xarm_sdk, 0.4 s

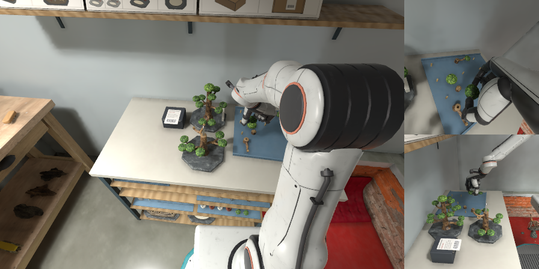R 650 -67 161, 10 5 -99, 52 -85 1, 22, tips 24 37 155, 24 96 156, 9 64 89, -14 61 80, -31 59 72. Base. Camera 19 159 786, 65 2 -76, 3 -100 0
arm.set_servo_cartesian([649.6, -67.0, 161.2, 179.7, -6.5, 31.5])
arm.set_gripper_position(135)
arm.move_thumb(23.9, 37.0, 154.6)
arm.move_index(24.0, 96.0, 156.0)
arm.move_middle(9.1, 63.7, 89.3)
arm.move_ring(-14.3, 61.4, 79.6)
arm.move_little(-31.3, 58.9, 72.2)
base.move(0.0, 0.0, 0.0)

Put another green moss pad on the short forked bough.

arm.set_servo_cartesian([654.2, 54.1, 177.7, 180.1, -7.1, 47.8])
arm.set_gripper_position(44)
arm.move_thumb(24.2, 43.9, 152.6)
arm.move_index(25.0, 89.9, 154.1)
arm.move_middle(9.0, 63.7, 89.6)
arm.move_ring(-14.5, 61.7, 79.2)
arm.move_little(-30.7, 59.1, 72.6)
